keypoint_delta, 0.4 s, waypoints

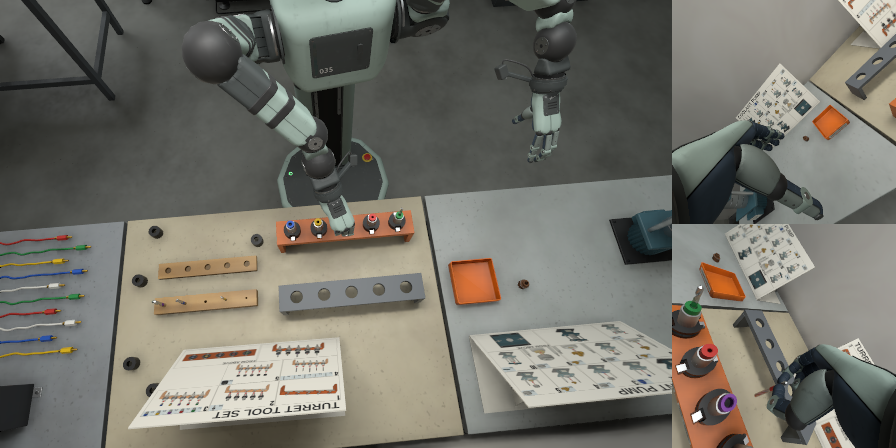R 15 887 313, 0 100 0, 44 0 -90, 0, tips 15 30 90, 16 44 92, 5 37 57, -9 35 51. L 414 733 462, 0 100 0, -23 0 97, 81, tips 13 10 103, 18 -89 104, 3 -89 105, -11 -90 102. Base. Camera 1087, 0 94 34, 100 0 0

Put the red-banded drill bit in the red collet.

R573493540501500501503500503t500502499i501498498m500500500r500500500 L501500500 B500500500
